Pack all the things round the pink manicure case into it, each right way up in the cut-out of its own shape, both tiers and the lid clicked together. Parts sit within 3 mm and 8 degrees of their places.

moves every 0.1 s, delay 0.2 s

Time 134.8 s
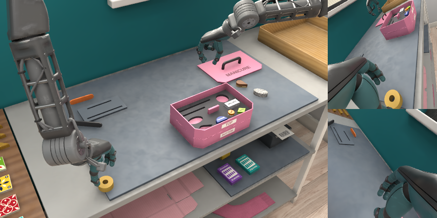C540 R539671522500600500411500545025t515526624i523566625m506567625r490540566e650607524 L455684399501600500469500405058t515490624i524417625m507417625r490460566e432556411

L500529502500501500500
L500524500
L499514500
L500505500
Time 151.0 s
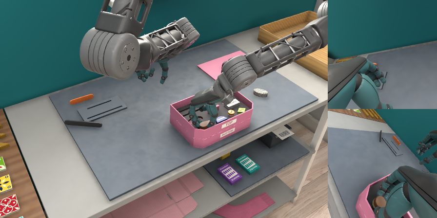C540 R528684447511599494413513548021t515528624i524564625m506564625r490542556e622605478 L487671490500600500595500468047t515485624i524422625m506422625r490460566e468597406

R500503499500500500500
hold
hold
hold
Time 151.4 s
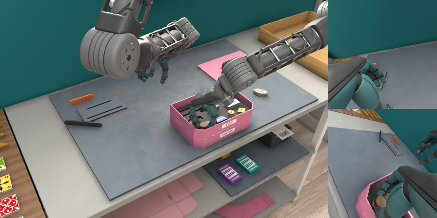C540 R528684447511599494413512548021t515528624i524564625m506564625r490542556e622606478 L487671490500600500595500468047t515485624i524422625m506422625r490460566e468597406

Rt501506499i500497499m500497499
Rt500499500i500499500m500499500
Rt500498500i500502500m500502500
Rt500497500i500504500m500504500
Rt500498500
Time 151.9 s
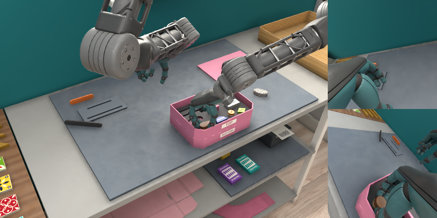C540 R528684447511599494413512548023t515526624i524564625m506564625r490542556e622606478 L487671490500600500595500468047t515485624i524422625m506422625r490460566e468597406

hold
Ri500503500m500502500
Rt501497500i500504501
R500500500
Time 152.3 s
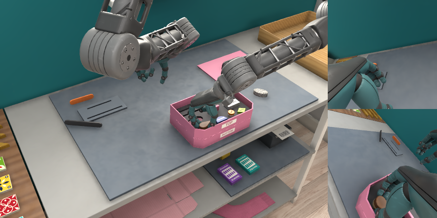C540 R528684447511599494413512548026t514526624i524566625m506567625r490542556e622606478 L487671490500600500595500468047t515485624i524422625m506422625r490460566e468597406

R500499500t501496500i500504501
R499495501
R499490501
R499485500t500499500m500501500
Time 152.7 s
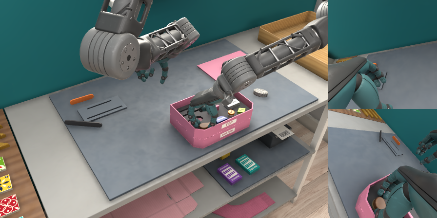C540 R528684447511599494413512548030t515524624i523569626m506568625r490542556e622606478 L487671490500600500595500468047t515485624i524422625m506422625r490460566e468597406

R499484500t500502500i500499499r500499505
R498487501r500498506
Ri500499500r500498507
Rr500499505
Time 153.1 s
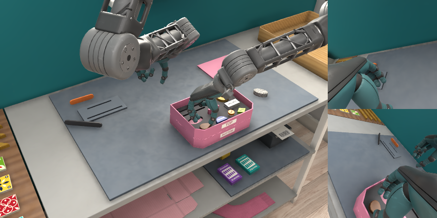C540 R527678447511599494413512548031t515523624i523570625m506569625r490541559e623604477 L487671490500600500595500468047t515485624i524422625m506422625r490460566e468597406

hold
Rt500500501r500500502
R503495504500503500500t500493501i500508500m500508500
R509486511501509501500
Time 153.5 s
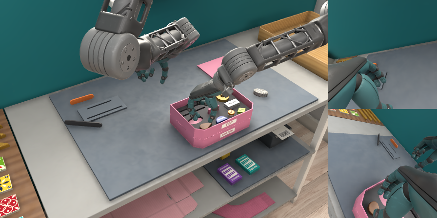C540 R527677447511599494413512548030t515524624i523569625m506569625r490540565e624604477 L487671490500600500595500468047t515485624i524422625m506422625r490460566e468597406

R520484521501515501500t500494500i500506500m500506500
R532489532501521501500
R540496539501525501500
R542500541502527501500
